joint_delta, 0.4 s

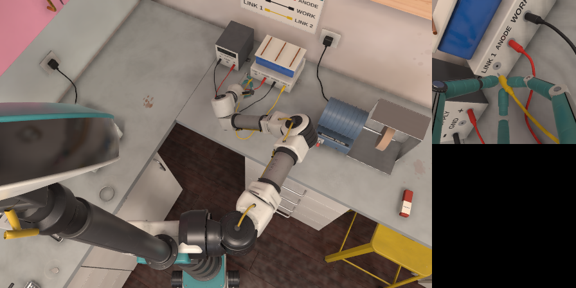R joints 84 37 -122 95 20 -72 -60, 761 -271 962, 72 -39 -57, -50 27 -82, 12, tips 0 -15 199, 9 6 203, -10 5 203. Torso joints 451. Base. Camera -95 -224 2282, 38 7 -92, 0 -100 -8

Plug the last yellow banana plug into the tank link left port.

R483488507464502504504497t500500500i482497494m518498494 B500500500
